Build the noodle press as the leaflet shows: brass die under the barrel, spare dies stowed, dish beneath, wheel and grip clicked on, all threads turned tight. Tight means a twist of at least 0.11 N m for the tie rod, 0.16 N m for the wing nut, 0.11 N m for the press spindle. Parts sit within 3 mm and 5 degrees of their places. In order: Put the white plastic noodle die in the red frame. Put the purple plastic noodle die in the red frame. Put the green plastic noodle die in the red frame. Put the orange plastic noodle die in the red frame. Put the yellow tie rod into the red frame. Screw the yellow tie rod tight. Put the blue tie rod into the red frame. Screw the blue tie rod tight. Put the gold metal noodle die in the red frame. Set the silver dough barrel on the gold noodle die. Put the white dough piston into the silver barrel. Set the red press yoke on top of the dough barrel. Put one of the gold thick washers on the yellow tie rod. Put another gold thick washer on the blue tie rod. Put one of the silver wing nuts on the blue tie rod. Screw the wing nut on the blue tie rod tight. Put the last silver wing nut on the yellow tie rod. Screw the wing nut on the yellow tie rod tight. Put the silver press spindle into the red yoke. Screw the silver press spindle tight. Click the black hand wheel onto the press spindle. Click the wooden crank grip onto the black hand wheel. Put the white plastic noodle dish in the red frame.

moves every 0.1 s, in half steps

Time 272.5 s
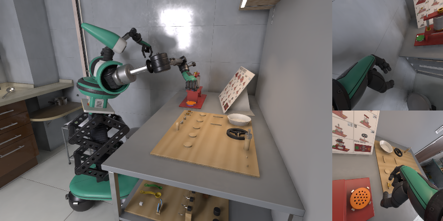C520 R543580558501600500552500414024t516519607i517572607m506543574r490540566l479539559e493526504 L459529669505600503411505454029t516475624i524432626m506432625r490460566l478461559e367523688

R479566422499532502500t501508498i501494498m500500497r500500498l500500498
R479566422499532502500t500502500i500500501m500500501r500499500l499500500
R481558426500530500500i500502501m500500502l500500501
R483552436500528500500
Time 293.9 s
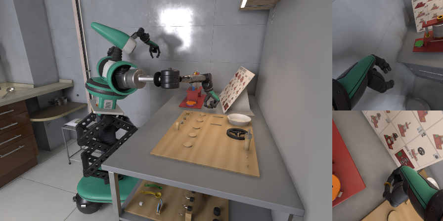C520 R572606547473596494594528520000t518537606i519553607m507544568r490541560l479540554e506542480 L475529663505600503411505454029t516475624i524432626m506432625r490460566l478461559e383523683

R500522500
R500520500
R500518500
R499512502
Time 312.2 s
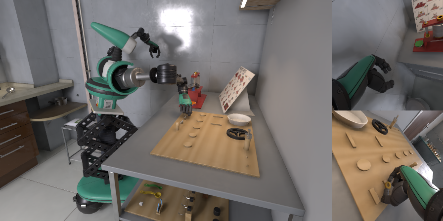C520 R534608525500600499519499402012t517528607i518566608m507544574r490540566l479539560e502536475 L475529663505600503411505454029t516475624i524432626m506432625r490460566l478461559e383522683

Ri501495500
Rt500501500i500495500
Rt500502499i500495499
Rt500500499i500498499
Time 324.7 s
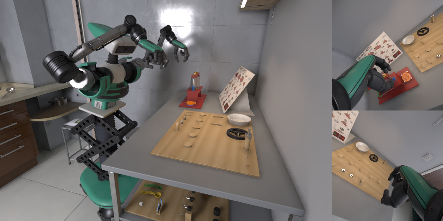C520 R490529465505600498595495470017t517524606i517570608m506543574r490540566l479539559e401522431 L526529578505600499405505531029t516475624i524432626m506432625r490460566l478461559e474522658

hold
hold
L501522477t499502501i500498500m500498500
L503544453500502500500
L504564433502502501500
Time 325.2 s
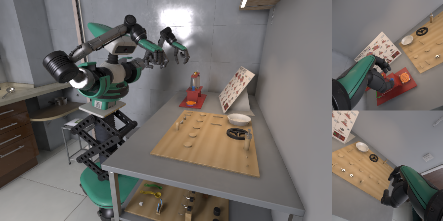C520 R490528465505600498595495470017t517524606i517570608m506543574r490540566l479539559e401522431 L526533574505600499405505531032t515477625i524430626m506430625r490460566l478461559e476522656

L503570424500502503500
L502574420500504503500
L502574420e533490457
L503576422500502500500e534490453
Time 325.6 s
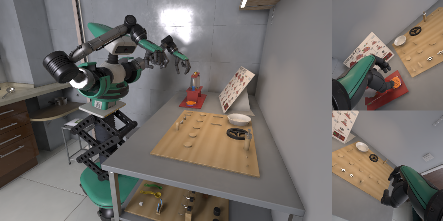C520 R490529465505600498595495470017t517524606i517570608m506543574r490540566l479539559e402522431 L526548558503600499406503533033t515477625i524430626m506430625r490460566l478461559e483521648

L503576422500502500500e537494447
L503574419499504502500e539498441
L504576420499504502500e538502436
L504574420
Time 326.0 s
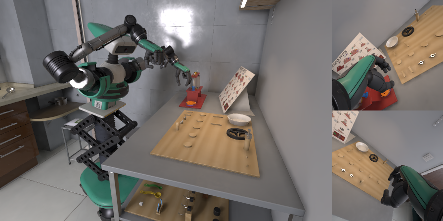C520 R490528465505600498595495470017t517524606i517570608m506543574r490540566l479539559e401521431 L527564542502600500406502535033t515477625i524430626m506430625r490460566l478461559e491520636

L503576422500502500500
L503574422499504502500
L503576422
L504574420500502500500e526518420
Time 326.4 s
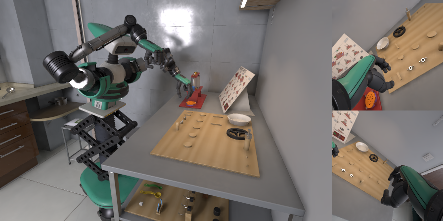C520 R490529465505600498595495470017t517524606i517570608m506543574r490540566l479539559e402522431 L527580525501600500407501537033t515477625i524430626m506430625r490460566l478461559e498524620

L504572420500502500500e519520415
L504564430e515524429
L504556443497502500500e511526444
L503530466498502499500e505516463
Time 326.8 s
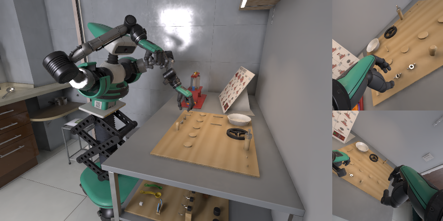C520 R490529465505600498595495470017t517524606i517570608m506543574r490540566l479539559e401522431 L528594511500600500408500538033t515477625i524430626m506430625r490460566l478461559e502528605

L500510487
hold
hold
hold
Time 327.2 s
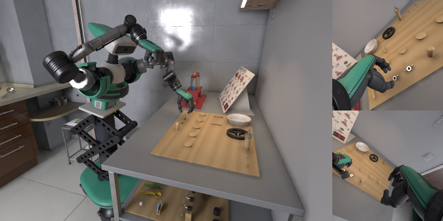C520 R490529465505600498595495470017t517524606i517570608m506543574r490540566l479539559e402522431 L528595509500600500408500539033t515477625i524430626m506430625r490460566l478461559e502529603

hold
L499512502499494502500
L497524503499490502500
L497532503500490500500
L499534502
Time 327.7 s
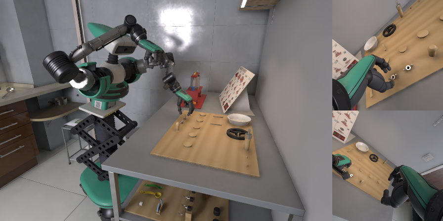C520 R490529465505600498595495470017t517524606i517570608m506543574r490540566l479539559e402522431 L528599509500600500406500534033t515477625i524430626m506430625r490460566l478461559e502531602

L500534500500498500500
L500530500
L500516500
hold
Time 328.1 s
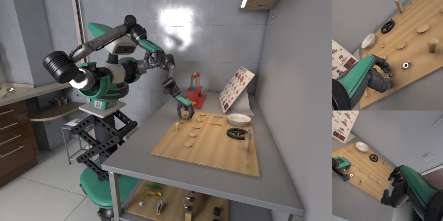C520 R490529465505600498595495470017t517524606i517570608m506543574r490540566l479539559e402522431 L528605509500600500406500533033t515477625i524430626m506430625r490460566l478461559e503534601

hold
Lt500495500i500503500m500503500
Lt500489500i500509500m500509500
Lt500487500i500513500m500512500
Lt500495499i500503499m500502499
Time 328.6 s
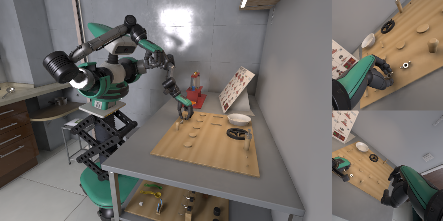C520 R490529465505600498595495470017t517524606i517570608m506543574r490540566l479539559e402522431 L528605509500600500406500533015t515468625i524438626m506438626r490460566l478461559e503534601

Lt501490497i499505498m500505498r500500498l501500498
Lt501486495i499507498m500507497r500500497
Lt501486495i499508498r500500497l501500497
Lt501487496r500500497
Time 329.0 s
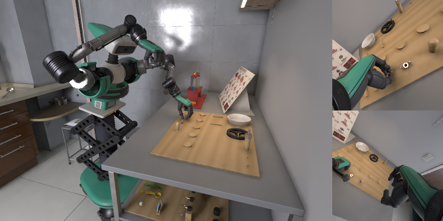C520 R490529465505600498595495470017t517524606i517570608m506543574r490540566l479539559e402522431 L528605509500600500406500533008t515463624i524441625m506440625r490460564l479460557e503534601

Lm499507498r500500497l501500498
Lr500500497l501499498
Lm500507497r500500497l500500498
L500496500l500500498
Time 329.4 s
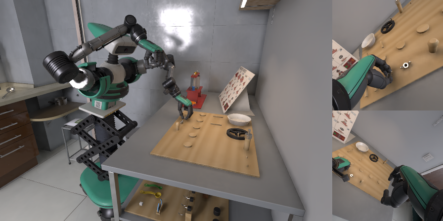C520 R490529465505600498595495470017t517524606i517570608m506543574r490540566l479539559e402522431 L528605509500600500406500533008t516463624i524441625m506441625r490460560l479460554e503534601

L500480500r500499497l500500498e496482502
L500460503
L501438514500496500500
L507428532502492501500t500491497i499504499m500504498r500499498l500499499
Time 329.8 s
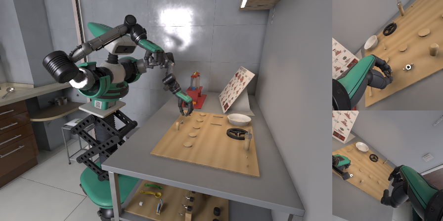C520 R490529465505600498595495470017t517524606i517570608m506543574r490540566l479539559e401521431 L528598510500600500405500532008t516463624i524441625m507441625r490459558l479460552e502530603

L515426557500486500500
Re502500501 L523436579500482500500t500489497i499505499m499505498r500499499l500499499e486470567
L525440592500478500500t500488496i499506498m499506497r499498499e482472571
L525442594502478501500i499507498m500507497e479478571
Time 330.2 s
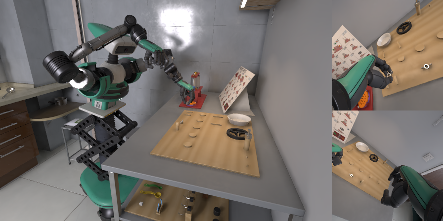C520 R490529465505600498595495470017t517524606i517570608m506543574r490540566l479539559e401522431 L532584525500600499402500521008t516463624i524441625m506440625r490458556l478459551e500524616

L525440594502478501500m500507497e476482572
L525442594502478501500t500488496e475486568
L525440594500476500500
L524442593500476500500
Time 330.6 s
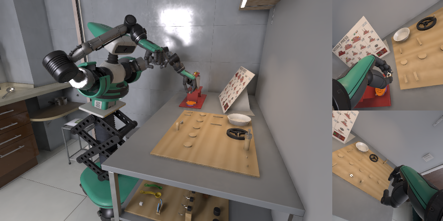C520 R490529465505600498595495470017t517524606i517570608m506543574r490540566l479539559e401521431 L537572544500600499400500505008t516463624i524441625m506441625r489457556l478459551e494521630

L524442593502478501500
L527440593503478500500
L527442593503476500500e470494545
L527442593500476500500e469492540
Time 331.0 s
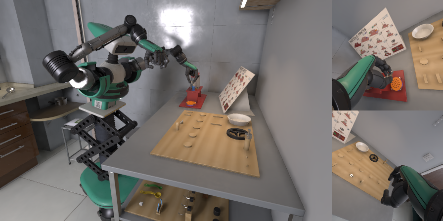C520 R490529465505600498595495470017t517524606i517570608m506543574r490540566l479539559e401521431 L543560563500600500401500489008t516463624i524441625m506441625r489457556l478459551e488521641

L524440593500478500500
L524440593502478501500
L525442592502478501500t499489497i499506498m500506498
L525448586501478498500t499488496
